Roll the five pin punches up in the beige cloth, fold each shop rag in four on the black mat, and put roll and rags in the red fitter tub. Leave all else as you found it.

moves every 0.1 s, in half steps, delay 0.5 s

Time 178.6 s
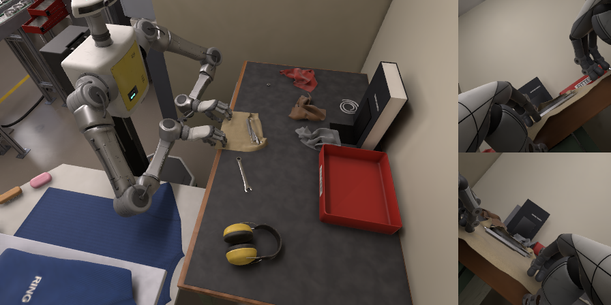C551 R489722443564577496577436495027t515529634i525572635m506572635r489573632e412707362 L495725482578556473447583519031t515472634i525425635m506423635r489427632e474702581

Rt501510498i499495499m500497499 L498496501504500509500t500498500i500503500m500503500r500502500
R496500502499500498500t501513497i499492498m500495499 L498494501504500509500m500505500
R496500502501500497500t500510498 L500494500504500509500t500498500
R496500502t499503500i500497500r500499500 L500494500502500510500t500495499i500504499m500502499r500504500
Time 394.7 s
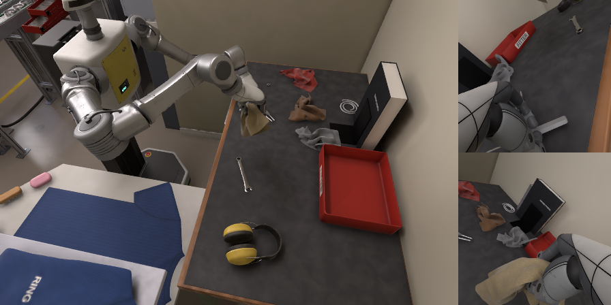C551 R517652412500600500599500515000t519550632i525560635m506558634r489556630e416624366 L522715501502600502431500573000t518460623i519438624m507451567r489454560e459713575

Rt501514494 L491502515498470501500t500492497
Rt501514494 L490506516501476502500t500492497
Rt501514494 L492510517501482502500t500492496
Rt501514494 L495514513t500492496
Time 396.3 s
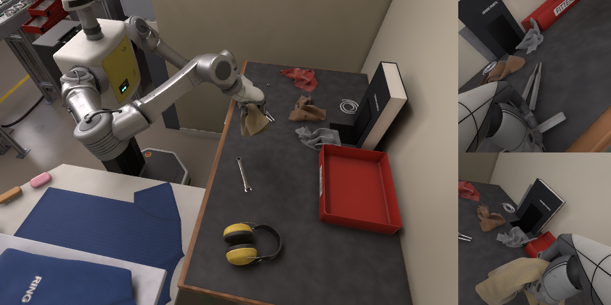C551 R517652412500600500599500515000t519550632i525560635m506558634r489556630e416624366 L519721509499600500407499537000t518460623i519438624m507451567r489454560e451721574

Rt501514494 Lt499491496
Rt501514494 Lt499491496
Rt501514494 Lt499491496
Rt501514494 L499500503t500496498i501504498
Rt501514494 Lt500500501i500501500
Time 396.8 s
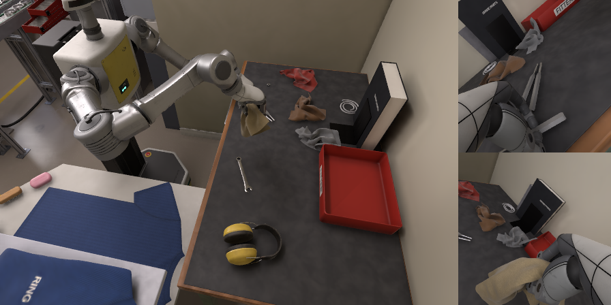C551 R517652412500600500599500515000t519550632i525560635m506558634r489556630e416624366 L519721509499600500407499537000t518460623i519438624m507451567r489454560e451721574

Rt501514494 Lt500501500i500499500
Rt501514494
Rt501514494 Lt500501500i500498500
Rt501514494 Lt500502500i500498500
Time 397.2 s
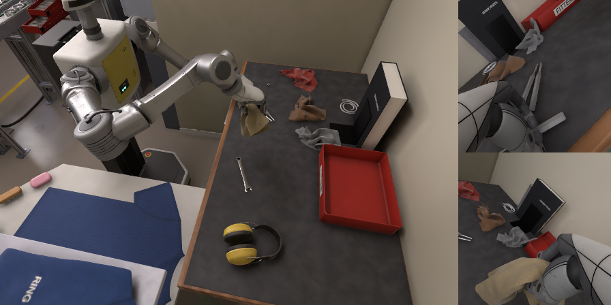C551 R517652412500600500599500515000t519550632i525560635m506558634r489556630e416624366 L519721509499600500407499537000t518460623i519438624m507451567r489454560e451721574

Rt501514494 Lt499506500i499494500m500500501r500500501
Rt501514494 Lt499508499i499494500m500501506r500502505
Rt501514494 Lt499505500i499496500r500501506
Rt501514494 Lt500502500m500500506r500501506
Rt501514494 Lm500500506r500501506
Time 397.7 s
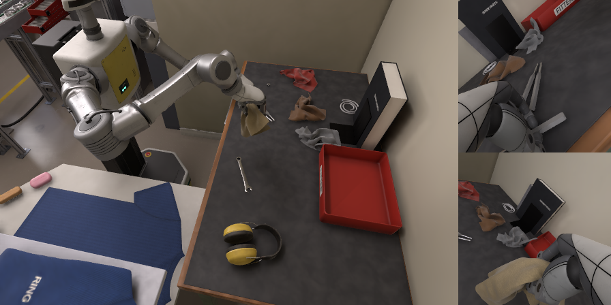C551 R517652412500600500599500515000t519550632i525560635m506558634r489556630e416624366 L519721509499600500407499537002t518462623i519436624m507451567r489454560e451721574

Rt501514494 Lm500500506
Rt501514494 Lm500500502r500501503
Rt501514494 Lm500500502
Rt501514494 Lr500500501
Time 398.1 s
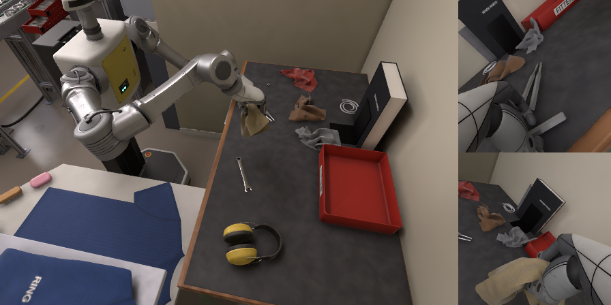C551 R517652412500600500599500515000t519550632i525560635m506558634r489556630e416624366 L519721509499600500407499537010t517468623i518431624m507452573r489455566e451721574

Rt501514494 L498492501
Rt501514494 L496480502m500500502
Rt501514494 L497466499
Rt501514494 L497454499499500498500
Rt501514494 L497452497497506493500
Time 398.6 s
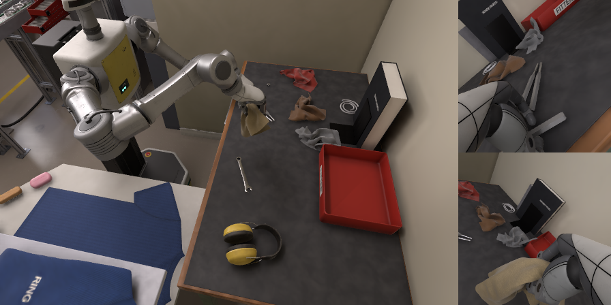C551 R517652412500600500599500515000t519550632i525560635m506558634r489556630e416624366 L519721509499600500407499537010t517468623i518431624m507452579r489456571e451721574

Rt501514494 L495458494491514484500
Rt501514494 L492462493488518479500
Rt501514494 L492460493487518477500
Rt501514494 L492460493486518478500
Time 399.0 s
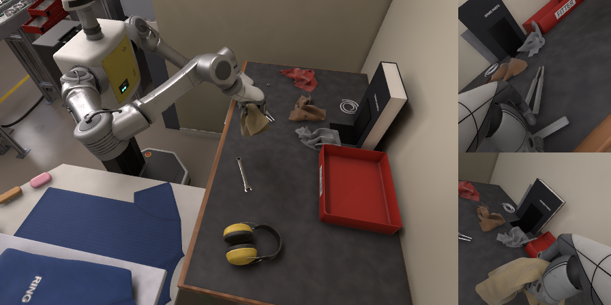C551 R517652412500600500599500515000t519550632i525560635m506558634r489556630e416624366 L519713508501600500407501538010t517468623i518431624m507453580r489456571e454719573

Rt501514494 L493462490486518480500
Rt501514494 L494466492489516481500
Rt501514494 L495472494491512484500
Rt501514494 L497482497493508490500
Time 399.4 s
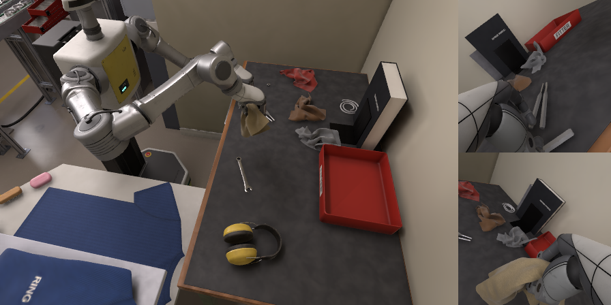C551 R517652412500600500599500515000t519550632i525560635m506558634r489556630e416624366 L518704506516598490415518548010t517468623i518431624m507453580r489456571e453719576

Rt501514494
Rt501514494
Rt501514494 L498498501
Rt501514494
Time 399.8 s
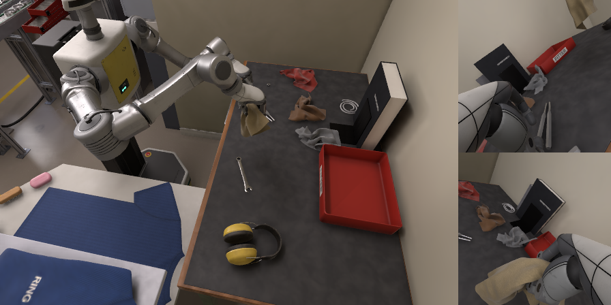C551 R517652412500600500599500515000t519550632i525560635m506558634r489556630e416624366 L518698504526595482423532555010t517468623i518431624m507453580r489456571e451720579

Rt501514494
Rt501514494 Li500498502
Rt501514494 Lt498507506i499489508m499500512r500502505
Rt501514494 Lt495522512i502474512m498491533r499500526
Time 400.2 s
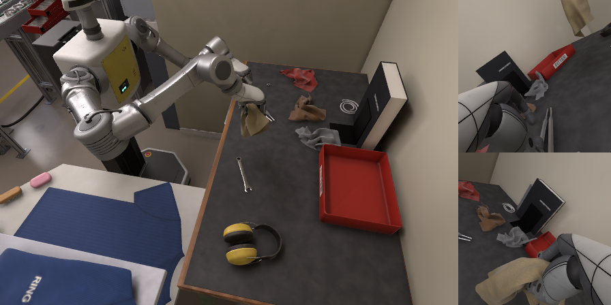C551 R517652412500600500599500515000t519550632i525560635m506558634r489556630e416624366 L518697503527594480424534556010t517468623i518431624m507453580r489456571e451720579

Rt501514494 Lt493535511i506464509m498458551r498471554
Rt501514494 Lt494533504i506469502m499444542r498441554
Rt501514494 Li506483499m501446521r500437533
Rt501514494 Lt499510498r501455507
Rt501514494 Lt499505499i501498500m501486500
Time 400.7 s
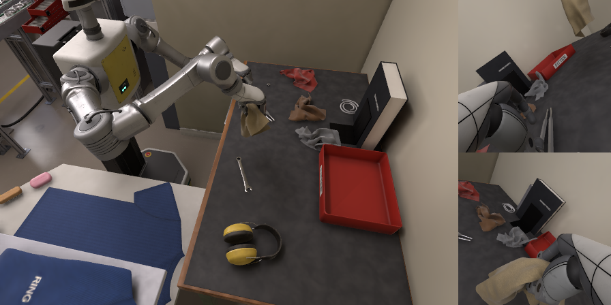C551 R517652412500600500599500515000t519550632i525560635m506558634r489556630e416624366 L518697503527594480424534556023t515475629i517419632m506453594r489459579e451720579

Rt501514494 Lr501491499
Rt501514494
R497496503t501514494 L498498501498500501500t500497501i500505501m500505500r500504500
R499496507t501514494 L501496497495500504500t501493501i500507500m500509500r500509500
